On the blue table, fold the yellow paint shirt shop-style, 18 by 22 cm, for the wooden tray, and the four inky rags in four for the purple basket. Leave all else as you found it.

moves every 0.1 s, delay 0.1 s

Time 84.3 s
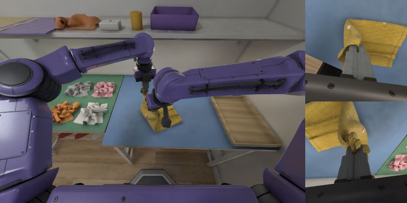C551 R506596319479592532407491466005e599530282 L495595348497600495594504533003e432541299 E500550

R526510505498499507500e536526492 L525510507499500504500
R525512505498499507500e534527492 L524511507
R524513506498499507500 L524512507500500503500
R522514506498499506500 L522514507499500503500e531515505
R521515506497499506500 L521515507499501504500
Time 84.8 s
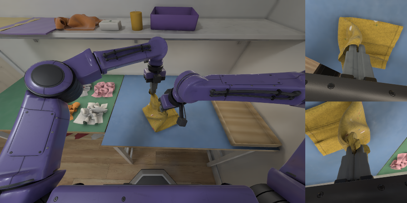C551 R517601322469591529409480464005e612541279 L505601351492599493594510533003e445545302 E500550

R521517506497498506500 L521517507
R521518506498498506500 L520518507500500503500
R520519506498499506500 L519520506500500503500
R519521505499499505500 L518521506
R517522505499499504500 L517522505500500502500
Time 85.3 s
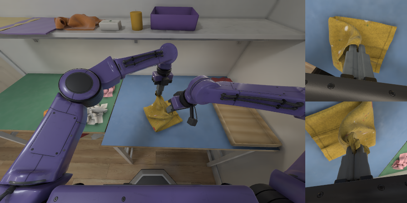C551 R525608325461589526411472463005e621550274 L513608354487599492594515532003e458552302 E500550

R516523505499499503500 L516523505500500502500
R515523504498499503500 L514523505
R512520504 L512520504500500502500
R509516503499500502500 L509515503
L505509502
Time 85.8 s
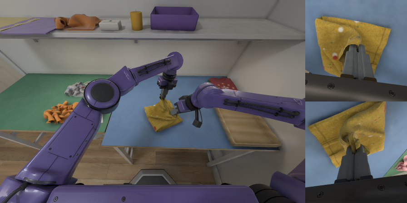C551 R530616326458588524413468463005e625557271 L519616355485599491593517532003e468559301 E500550

R502504500
hold
hold
hold
R496496499 L496496499
